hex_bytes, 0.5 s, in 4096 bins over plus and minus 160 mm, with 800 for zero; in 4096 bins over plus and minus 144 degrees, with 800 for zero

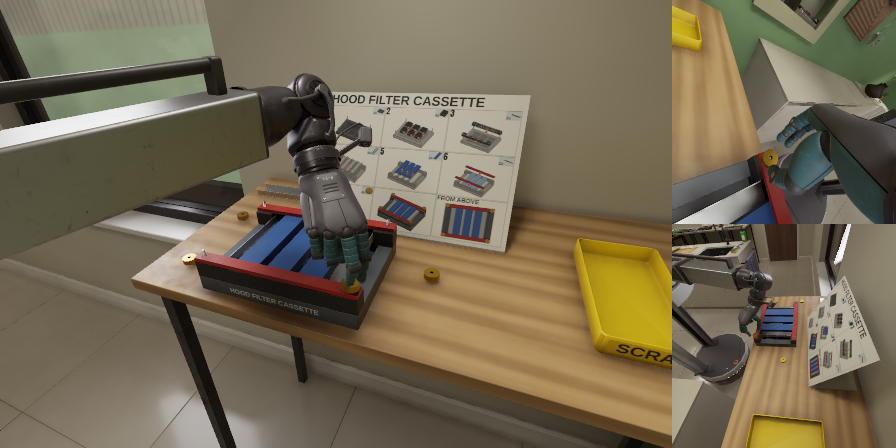R -1 311 419, 1 100 0, 32 0 -95, 36, tips 15 22 122, 24 73 123, 7 73 123, -9 31 78, -19 32 70. Base. Camera 425, -3 50 86, 100 6 0

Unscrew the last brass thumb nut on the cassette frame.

8067F7952800800800C297FF8678008007AB800800788800800800800800800800800800800
